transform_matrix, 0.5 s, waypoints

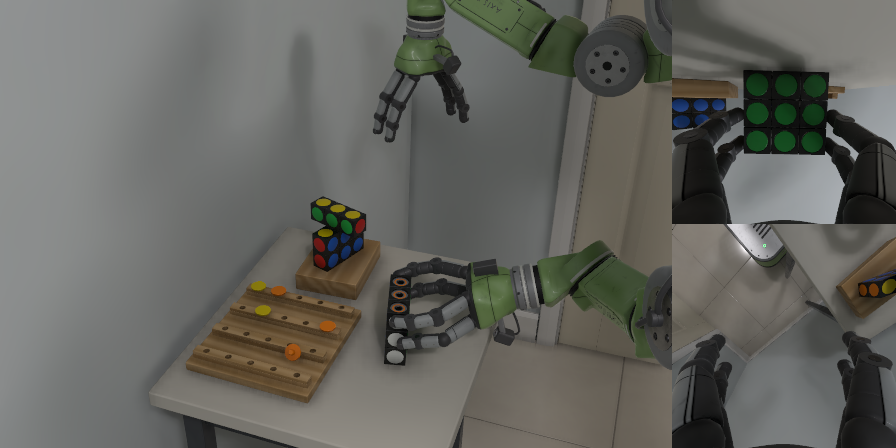R 460 -260 966, 0 0 -100, 65 76 0, 126, tips 18 -74 147, 18 74 147, -18 74 147, -18 -74 147. L 386 91 847, 94 23 -26, -24 97 0, 90, tips 19 54 147, 18 -52 147, -18 -52 147, -18 54 147. Base. Camera 156 949 1518, 31 -80 -52, -94 -35 -2
right matrix: -0.756 0.654 0.002 0.460 0.654 0.756 0.000 -0.260 -0.001 0.001 -1.000 0.966; gripper: 0.126; thumb: 0.018 -0.074 0.147; index: 0.018 0.074 0.147; middle: -0.018 0.074 0.147; ring: -0.018 -0.074 0.147
left matrix: -0.252 -0.240 0.937 0.386 -0.061 0.971 0.232 0.091 -0.966 0.002 -0.259 0.847; gripper: 0.090; thumb: 0.019 0.054 0.147; index: 0.018 -0.052 0.147; middle: -0.018 -0.052 0.147; ring: -0.018 0.054 0.147
base: 0.000 0.000 0.000

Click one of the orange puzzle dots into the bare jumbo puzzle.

right matrix: -0.756 0.654 0.002 0.460 0.654 0.756 0.000 -0.260 -0.001 0.001 -1.000 0.967
left matrix: -0.253 -0.241 0.937 0.357 -0.062 0.970 0.233 0.085 -0.966 0.001 -0.260 0.855; gripper: 0.102; thumb: 0.019 0.059 0.147; index: 0.018 -0.059 0.147; middle: -0.018 -0.059 0.147; ring: -0.018 0.060 0.147
